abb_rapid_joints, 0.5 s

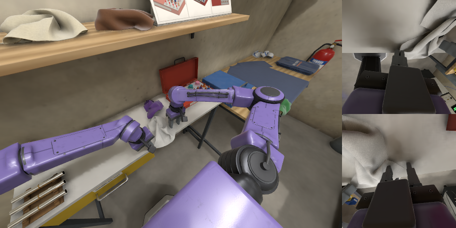R joints 106 79 68 121 -59 -96 74, 420 -315 19, 0 7 -100, -7 -100 -7, 40. L joints 106 6 72 100 86 63 -107, 387 -133 29, 0 -31 -95, 0 -95 31, 2. Torso joints 672. Base. Head -38 48. Camera 112 -49 556, 53 -41 -74, -62 -79 0
T_ROB_R: MoveAbsJ [105.7,79.4,68.2,121.2,-58.9,-96.3,74.0], vmax, fine, tool0;
T_ROB_R: g_MoveTo 40.5;
T_ROB_L: MoveAbsJ [105.5,6.5,71.8,100.3,86.0,62.7,-107.5], vmax, fine, tool0;
T_ROB_L: g_MoveTo 1.9;
Set_torso [672.0];
Set_base [0.0,0.0,0.0];
Set_head [-38.1,48.0];

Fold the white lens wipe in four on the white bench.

T_ROB_R: MoveAbsJ [105.8,79.8,67.9,122.7,-59.4,-96.2,75.0], vmax, fine, tool0;
T_ROB_L: g_MoveTo 0.2;
Set_base [-0.1,0.0,0.0];
